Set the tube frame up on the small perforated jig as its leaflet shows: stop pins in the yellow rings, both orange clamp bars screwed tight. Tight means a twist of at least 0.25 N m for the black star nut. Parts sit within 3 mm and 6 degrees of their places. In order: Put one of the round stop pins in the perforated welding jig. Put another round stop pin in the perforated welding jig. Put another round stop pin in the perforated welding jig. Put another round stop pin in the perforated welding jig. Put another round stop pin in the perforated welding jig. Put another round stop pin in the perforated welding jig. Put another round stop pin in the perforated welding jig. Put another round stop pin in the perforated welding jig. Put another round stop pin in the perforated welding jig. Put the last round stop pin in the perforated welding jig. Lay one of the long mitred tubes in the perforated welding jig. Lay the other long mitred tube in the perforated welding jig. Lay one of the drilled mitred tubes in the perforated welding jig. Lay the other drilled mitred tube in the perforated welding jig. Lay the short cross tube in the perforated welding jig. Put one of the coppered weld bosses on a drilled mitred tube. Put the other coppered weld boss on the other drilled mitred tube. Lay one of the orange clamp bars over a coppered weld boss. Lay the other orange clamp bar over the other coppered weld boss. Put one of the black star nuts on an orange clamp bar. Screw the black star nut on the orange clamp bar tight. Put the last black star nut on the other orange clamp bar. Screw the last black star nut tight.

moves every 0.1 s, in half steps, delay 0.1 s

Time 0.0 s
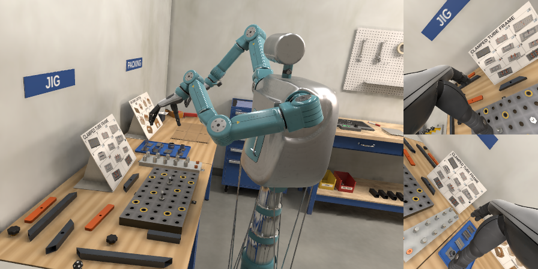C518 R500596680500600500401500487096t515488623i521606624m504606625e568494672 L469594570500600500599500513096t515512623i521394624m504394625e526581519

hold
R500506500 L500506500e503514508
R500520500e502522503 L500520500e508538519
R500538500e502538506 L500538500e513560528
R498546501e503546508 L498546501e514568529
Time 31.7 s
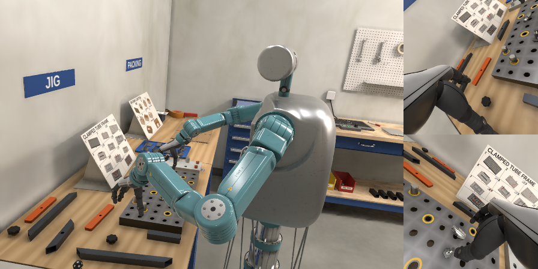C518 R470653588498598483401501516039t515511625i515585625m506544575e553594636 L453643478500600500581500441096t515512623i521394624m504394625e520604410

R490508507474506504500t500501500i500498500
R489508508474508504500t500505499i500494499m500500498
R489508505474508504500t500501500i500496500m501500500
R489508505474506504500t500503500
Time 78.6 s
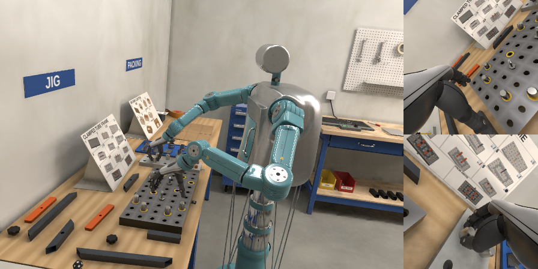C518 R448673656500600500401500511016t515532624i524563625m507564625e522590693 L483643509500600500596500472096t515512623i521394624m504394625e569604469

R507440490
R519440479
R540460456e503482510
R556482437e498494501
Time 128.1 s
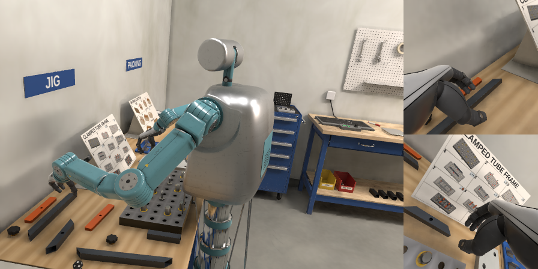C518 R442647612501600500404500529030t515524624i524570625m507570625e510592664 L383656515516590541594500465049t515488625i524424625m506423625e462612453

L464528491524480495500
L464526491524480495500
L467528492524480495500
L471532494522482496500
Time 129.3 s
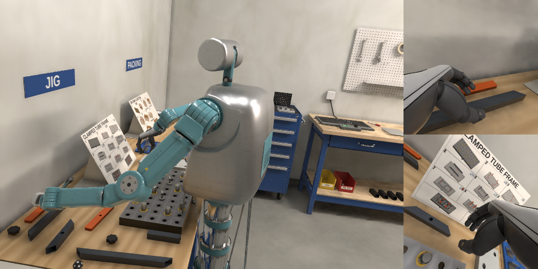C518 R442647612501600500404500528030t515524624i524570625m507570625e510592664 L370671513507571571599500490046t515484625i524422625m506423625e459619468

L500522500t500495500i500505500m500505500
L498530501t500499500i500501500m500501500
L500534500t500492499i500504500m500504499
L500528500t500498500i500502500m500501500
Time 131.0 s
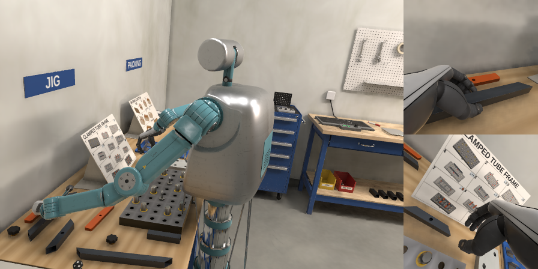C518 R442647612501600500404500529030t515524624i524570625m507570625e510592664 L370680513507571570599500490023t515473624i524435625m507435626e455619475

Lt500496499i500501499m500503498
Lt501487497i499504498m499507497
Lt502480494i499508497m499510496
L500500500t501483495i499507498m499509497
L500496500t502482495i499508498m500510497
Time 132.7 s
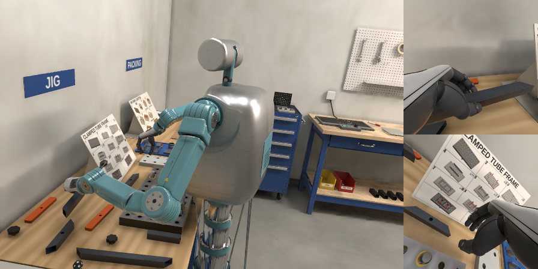C518 R442647612501600500404500529030t515524624i524570625m507570625e510592664 L397656519500571571600500499020t515471624i524436625m506436625e483621448

hold
L500498500
B499499499
B494494494
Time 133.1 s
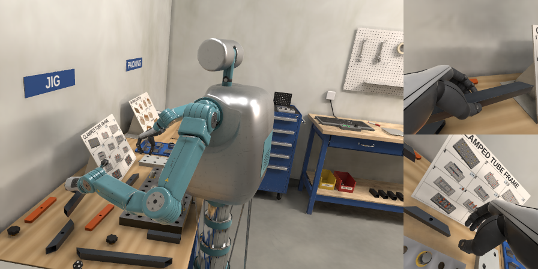C518 R442647612501600500404500529030t515524624i524570625m507570625e510592664 L397655520501571571600500499020t515471624i524436625m506436625e484621447

B484486483
B473477471
B463470461
B457465455
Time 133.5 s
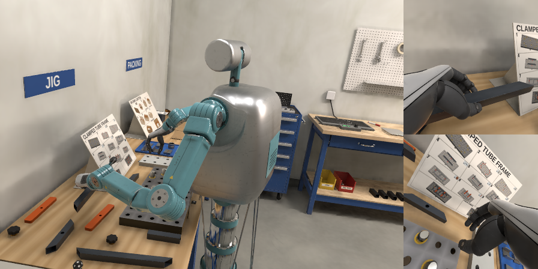C518 R456647621501600501406501535030t515524624i524570625m507570625e523592668 L406656532505570571600500492020t515471624i524436625m506436625e487621453

B454464453
B455464454
B460468458
B468473465
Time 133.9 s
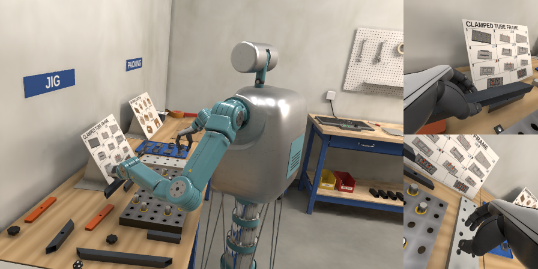C518 R489647637501600500411500546030t515524624i524570625m507570625e565592675 L427655555514571569598500480020t515471624i524436625m506436625e499621467

B477481475
B488491487
hold
hold
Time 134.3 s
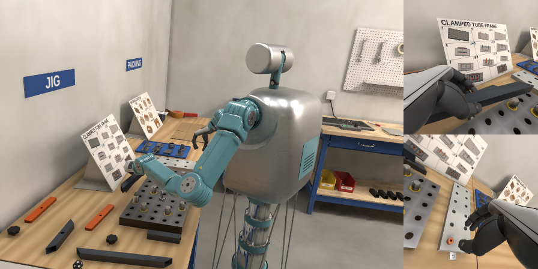C518 R510647645500600500415500553030t515524624i524570625m507570625e589592676 L442655568519571568596500472020t515471624i524436625m506436625e506621475

hold
hold
hold
hold
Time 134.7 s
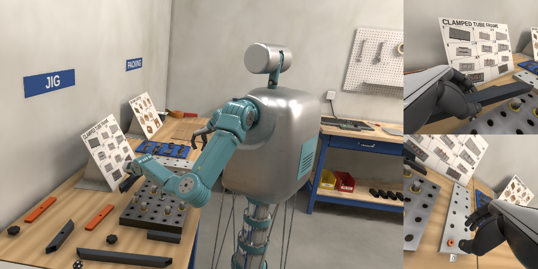C518 R509647644501600500415500553030t515524624i524570625m507570625e588592676 L441655567519571568596500472020t515471624i524436625m506436625e505621475

hold
L529498499500498500500
L562498497500494500500
L590498494500492500500
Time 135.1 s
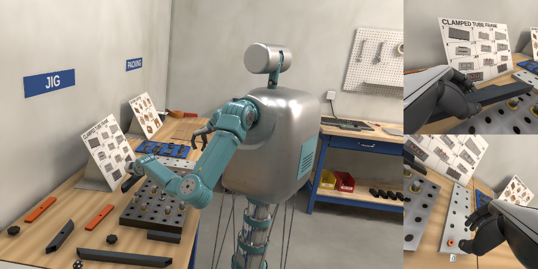C518 R509647644501600500415500553030t515524624i524570625m507570625e588592676 L445656567519571568596500473020t515471624i524436625m506436625e507622474

L604498494500492500500
L611498493500490500500
L614498494500490500500
L615498495500490500500
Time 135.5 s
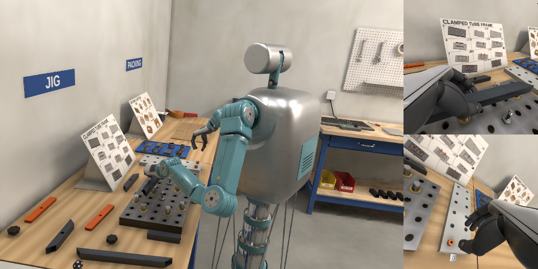C518 R509647644501600500415500553030t515524624i524570625m507570625e588592676 L467655566513571569598501481020t515471624i524436625m506436625e527627471

L612500495500490497500
L601504496500492497500
L581512496500494500500
L548528498
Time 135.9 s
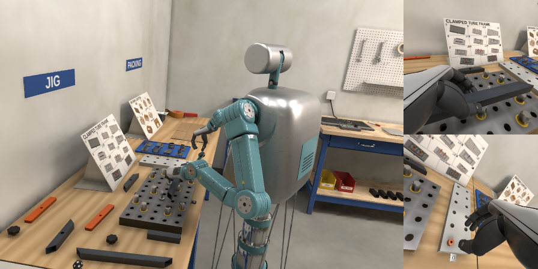C518 R509647644501600500415500553030t515524624i524570625m507570625e588592676 L489656565509571570599500488020t515471624i524436625m506436625e555627473

L519536499
L503526500
L500508500
hold
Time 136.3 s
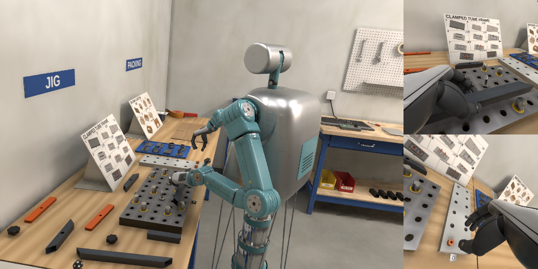C518 R509647644501600500415500553030t515524624i524570625m507570625e588592676 L493662564508571570599500488020t515471624i524436625m506436625e562625474

hold
L500498500499498498500
L497498500493498497500
L498500501
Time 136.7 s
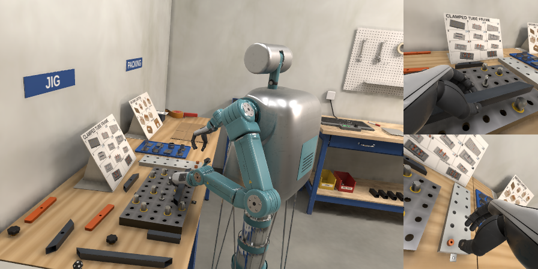C518 R509647644501600500415500553030t515524624i524570625m507570625e588592676 L493662564508571570599500489020t515471624i524436625m506436625e563625474

L500504500
L502510499
L502510499
L502510499
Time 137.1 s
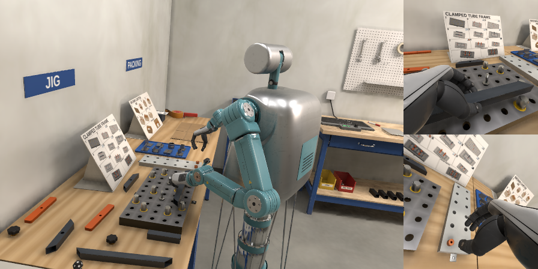C518 R509647644501600500415500553030t515524624i524570625m507570625e588592676 L493664564508573568599499489020t515471624i524436625m506436625e563626475

L502510499
L502510499
L500510500
L500510500
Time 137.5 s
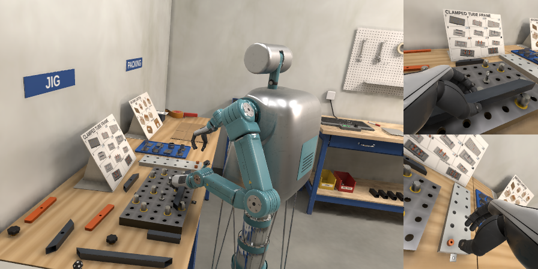C518 R509647644501600500415500553030t515524624i524570625m507570625e588592676 L493666564508573568599499489020t515471624i524436625m506436626e563626475

L502510499t504481494i498508498m499511495
L502510499
L503510500
L503510500
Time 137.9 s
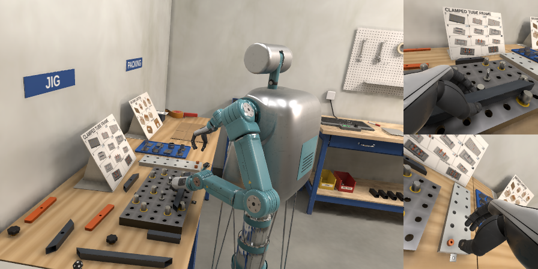C518 R509647644501600500415500553030t515524624i524570625m507570625e588592676 L493669564508573568599499489020t515470624i523436625m506436626e563626476

L502510499
L502506499
hold
hold
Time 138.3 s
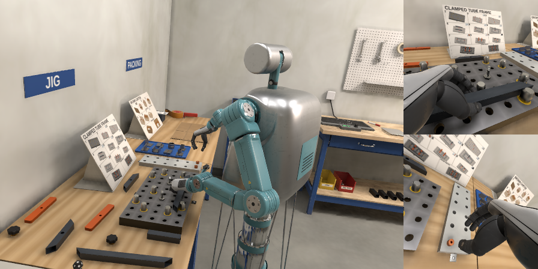C518 R509647644501600500415500553030t515524624i524570625m507570625e588592676 L493671564508573568599499489020t515470624i523435625m506436625e562626476

L503500500t502488496i500506498m500507497
Lt500497499i500501499m500502499
Lt500501500i500499500m500499500
Lt500501500i500498500m500499500
L500500500t501502500i500498500m500499500
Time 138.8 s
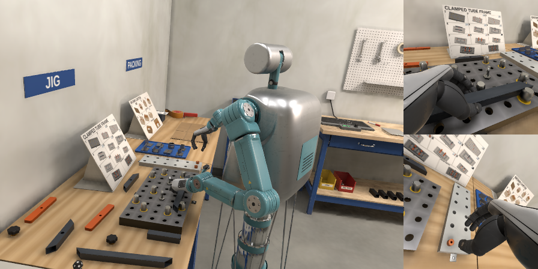C518 R509647644501600500415500553030t515524624i524570625m507570625e588592676 L493671565508573568599499489022t515472624i523434625m506434626e563626476

Lt501502500i500498500m500498500
Lt500507500i500494500m500492499
Li500493500
Li501493501m500495500
Li501494501
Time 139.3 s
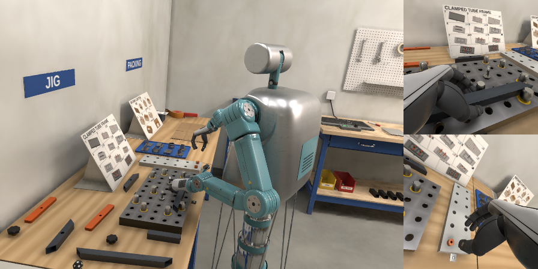C518 R509647644501600500415500553030t515524624i524570625m507570625e588592676 L493671565508573568599499489034t515478624i523429625m506427625e563626476

R508498504500498500500 L500492500t500501500
R531496512500492500500 L500468500i501497500
R556492523500486500500 L495448506497502500500
R581490533500480500500 L480446520493506500500i500501500
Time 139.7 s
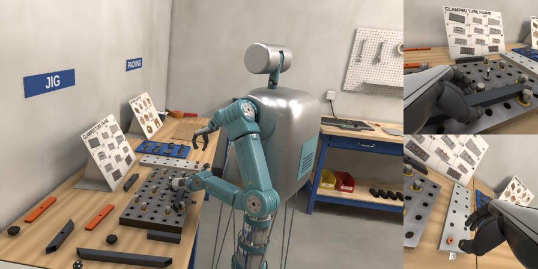C518 R511646645501600500414500551030t515524624i524570625m507570625e591591678 L493668564508573568599499489040t515479624i524423626m506426625e563626476

R590490539500478500500 L458458531489512498500i500503500
R587490535498478501500 L436472531485520496500
R576490529497480500500 L423482516480528497500
R559492524499484498500 L416480487480530497500
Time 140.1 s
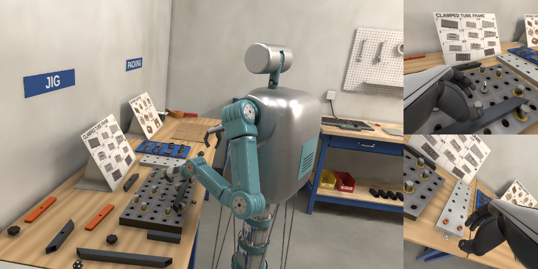C518 R529644653500600500407499537030t515524624i524570625m507570625e614585682 L485659570515578561598496481039t515480624i524425626m506426625e548632479

R540494518500490500500 L417476461480532497500
R520498508500494500500 L428474451482532498500
R507500503 L440476452483532500500
L457478457482532503500
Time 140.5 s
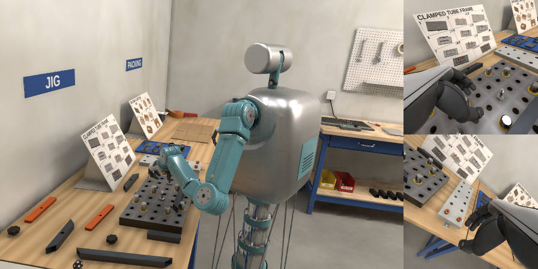C518 R539643656500600500404499529030t515524624i524570625m507570625e627580682 L469655563529585544591490459039t515480624i524426626m506426625e518625472

L471480464482532506500
L486484471481532508500
L491488474484532512500
L495492476487532512500
